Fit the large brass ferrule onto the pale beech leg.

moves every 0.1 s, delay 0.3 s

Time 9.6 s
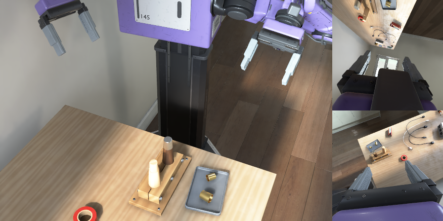C542 R443637461543576452434490425094e420581570 L554648445456559432586505449094e624666531

hold
L498503497500497500500
L496508491501493499500
L491517483503487498500
L486527475504480497500
L480536470505475497500
L476541467506471497494
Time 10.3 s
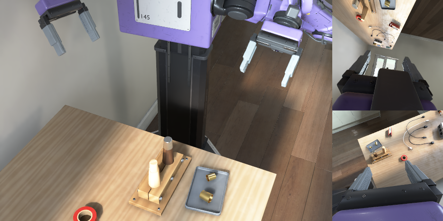C542 R443637461543576452434490425094e420581570 L553650442461560430589505455094e624664529

L472545468507470497500
L470548469507469497485
L468550472507469498500
L467551475506469499485
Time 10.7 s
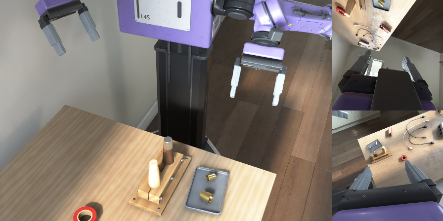C542 R443637461543576452434490425094e420581570 L546663432485567427599504484088e622650516

L466552479506470500500
L466554482507470500489
L466556486507470501500
L467557489507469502497
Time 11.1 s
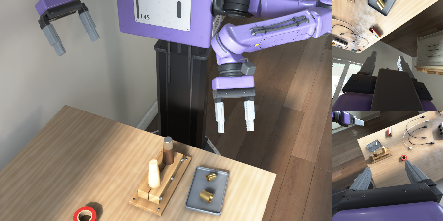C542 R443637461543576452434490425094e420581570 L536680423511573432598503519061e606634495

L470558494507468503500
L474559498507468504500
L480556502506471504500
L487550504505474504500
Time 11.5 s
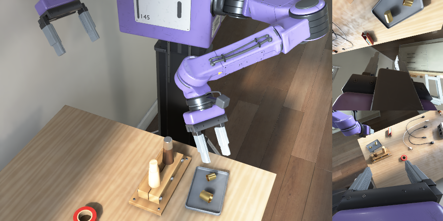C542 R443637461543576452434490425094e420581570 L525698418532578446585501553047e582632479

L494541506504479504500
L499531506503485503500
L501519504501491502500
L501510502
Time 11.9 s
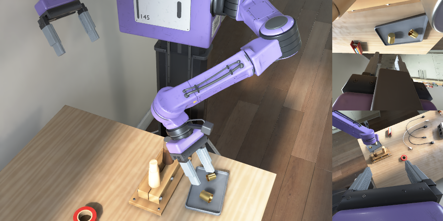C542 R443637461543576452434490425094e420581570 L520716419543583464564500577047e567641473

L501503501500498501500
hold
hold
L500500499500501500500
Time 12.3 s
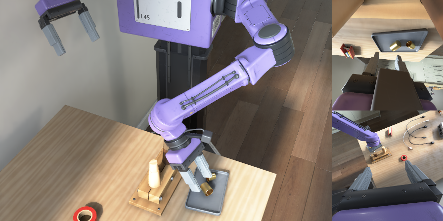C542 R443637461543576452434490425094e420581570 L520721420545584468558500582047e566644473

L500500493499505499500
L501499488498511498500e504504500
L504497490497519496500e515499503
L507495498495527495500
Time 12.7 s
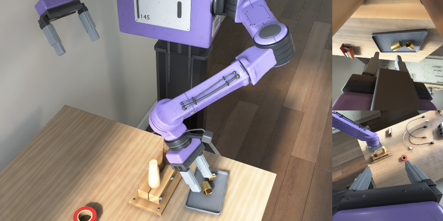C542 R443637461543576452434490425094e420581570 L520721420544584468559500581047e566644473

L509494513494532494500
L509496527493533495500
L505500533493531496500
L501504530494526497500
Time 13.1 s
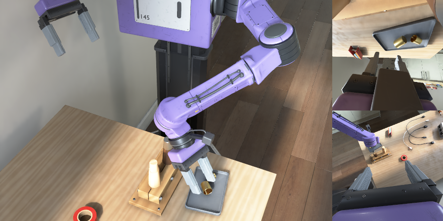C542 R443637461543576452434490425094e420581570 L522720418538580453578500562047e573643474

L498506521496520498500
L497507513497514499500
L497505507498508499500
L499503503499504500500
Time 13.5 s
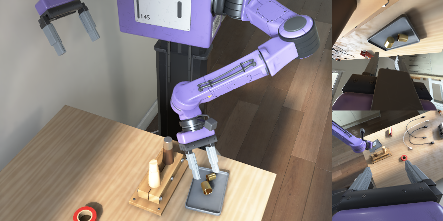C542 R443637461543576452434490425094e420581570 L523720428523574437594500534047e584641478

hold
L500500500
hold
hold
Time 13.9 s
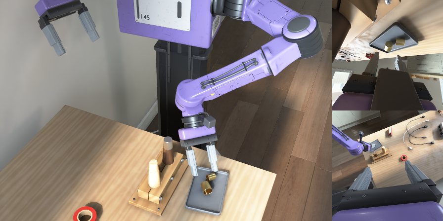C542 R443637461543576452434490425094e420581570 L523721430518573435596500527047e586642479

L501504497
L502510494
L503517489500500499500
L504522487
L504522486
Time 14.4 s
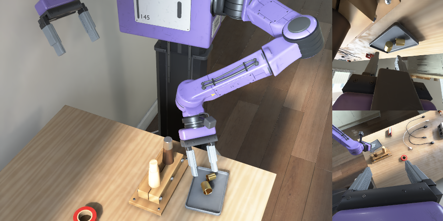C542 R443637461543576452434490425094e420581570 L523722429518573435596500527047e585643479

L503520488
L502515491
L502511493
hold
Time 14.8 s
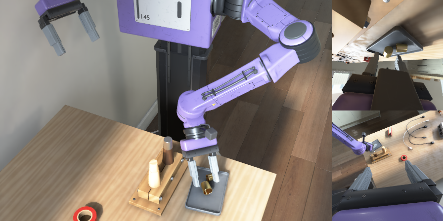C542 R443637461543576452434490425094e420581570 L524730424519573435596499527047e583646478

hold
L500501500
hold
hold
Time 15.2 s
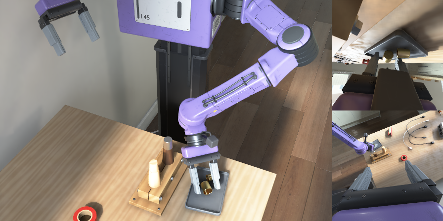C542 R443637461543576452434490425094e420581570 L525733423519573435596499527047e583648477

hold
L500500500500500500483
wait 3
L500499500500500500469
hold
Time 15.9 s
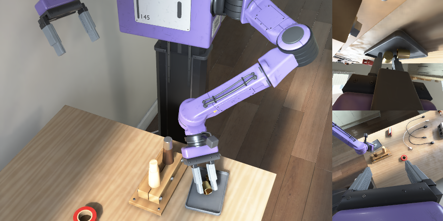C542 R443637461543576452434490425094e420581570 L525733423519573435596499527030e583648477

hold
L500500500
hold
hold
